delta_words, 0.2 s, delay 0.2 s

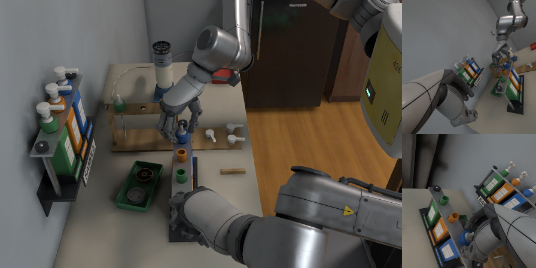R -59 670 769, -1 100 1, -85 0 -52, 36, tips 14 24 134, 26 76 135, 6 77 135, -11 46 61. L -20 575 414, -30 91 29, 65 42 -63, 30, tips 15 -28 134, 26 -73 135, 7 -74 135, -11 -43 71. Base. Camera 1638, -1 66 75, 100 2 0

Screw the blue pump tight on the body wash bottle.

R left 1 up 1 tipnear 1 ccw 36 tipright 1 open 1t500500500i500500500m501500500r500497510 L right 0 open 1t500501500m500500500r500500500 B500500500
